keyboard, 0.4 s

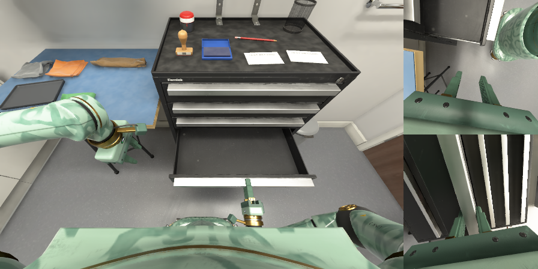R 192 596 129, 1 0 100, 0 -100 0, 24. L -222 415 183, 8 99 7, -6 7 -100, 41. Base. Head 0 58. Camera 1232, 0 85 53, 100 0 0

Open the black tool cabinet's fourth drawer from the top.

R> s10 x24
